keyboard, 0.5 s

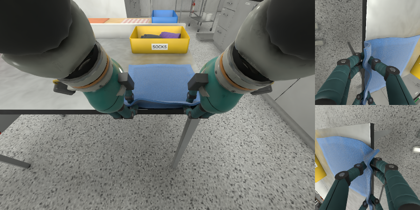R 86 208 194, -10 88 46, 0 46 -89, 0, tips 0 -8 147, 12 7 149, -12 6 147. L -71 211 193, 10 90 43, -1 -43 90, 0, tips 0 7 147, 12 -6 148, -12 -6 147. Base. Head 0 48. Camera 1037, 0 74 67, 100 0 0

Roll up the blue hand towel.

R> d1 r4 w10 k19 L> r5 w11 k19
